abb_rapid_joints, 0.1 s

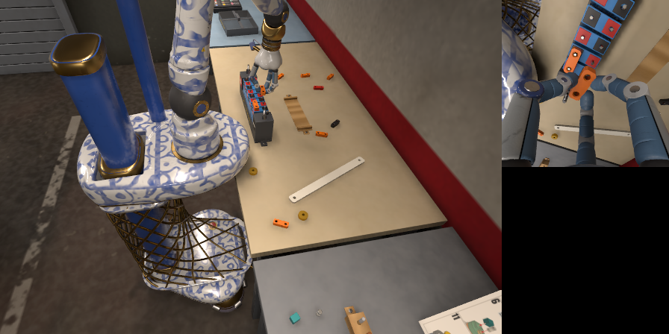R joints -28 7 8 127 2 50 39, 313 193 1029, -8 -1 -100, 99 -7 -8, 15, tips 0 -18 147, 11 9 145, -11 9 145. Torso joints 586. Base. Camera 80 -659 1607, 15 64 -75, 98 -19 3
MoveAbsJ [-28.0,6.7,8.0,126.9,1.8,50.2,39.0], vmax, fine, tool0;
g_MoveTo 15.0;
Set_thumb [0.0,-18.1,146.7];
Set_index [10.8,8.9,144.6];
Set_middle [-11.1,9.0,144.6];
Set_torso [585.6];
Set_base [0.0,0.0,0.0];

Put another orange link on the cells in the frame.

MoveAbsJ [-31.9,10.3,11.1,124.8,1.6,48.8,42.5], vmax, fine, tool0;
g_MoveTo 0.5;
Set_thumb [0.0,-7.8,142.0];
Set_index [6.6,1.3,141.5];
Set_middle [-7.1,2.2,141.6];
